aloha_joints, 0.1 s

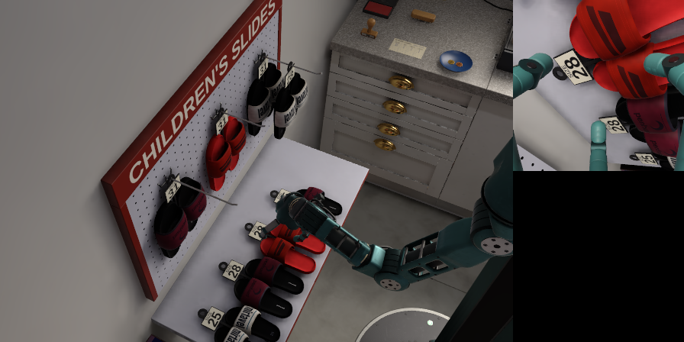R joints 25 23 104 -38 -89 -119, 495 -279 86, 27 -17 -95, 7 98 -16, 96, tips 0 -56 153, 49 28 152, -48 28 152. Torso joints 633. Camera 637 563 1444, -6 -61 -79, -99 10 -1
[0.444, 0.397, 1.808, -0.670, -1.557, -2.082, 0.65, 0.000, -0.056, 0.153, 0.049, 0.028, 0.152, -0.048, 0.028, 0.152, 0.633]

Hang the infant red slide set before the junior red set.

[0.443, 0.391, 1.809, -0.671, -1.562, -2.079, 0.65, 0.000, -0.056, 0.153, 0.049, 0.028, 0.153, -0.048, 0.028, 0.152, 0.633]
